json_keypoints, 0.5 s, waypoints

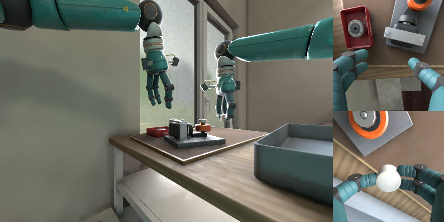R 637 -129 81, 0 0 -100, 100 -3 0, 26, tips 0 -24 129, 12 19 131, -12 20 130. L 574 84 142, 29 -9 -95, -77 -61 -17, 64, tips 0 41 146, 12 -40 146, -12 -41 147. Base. Head 8 0. Camera 173 12 113, 99 14 0, 14 -99 0
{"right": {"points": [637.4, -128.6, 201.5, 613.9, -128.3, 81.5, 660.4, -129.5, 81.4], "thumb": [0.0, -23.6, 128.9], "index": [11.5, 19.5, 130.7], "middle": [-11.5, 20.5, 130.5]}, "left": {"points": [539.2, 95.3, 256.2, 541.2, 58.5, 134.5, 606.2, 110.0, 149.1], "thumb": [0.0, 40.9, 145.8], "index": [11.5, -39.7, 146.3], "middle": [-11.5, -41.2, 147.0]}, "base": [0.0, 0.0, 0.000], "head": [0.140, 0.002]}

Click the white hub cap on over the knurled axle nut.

{"right": {"points": [614.6, -52.6, 223.6, 599.4, -53.5, 103.5, 631.0, -54.1, 103.7], "thumb": [0.0, -8.6, 121.8], "index": [11.5, 6.5, 124.6], "middle": [-11.5, 6.5, 124.3]}, "left": {"points": [539.3, 95.4, 255.2, 541.2, 58.6, 133.5, 606.3, 110.2, 148.1], "thumb": [0.0, 41.2, 145.8], "index": [11.5, -39.7, 146.4], "middle": [-11.5, -40.8, 146.9]}}
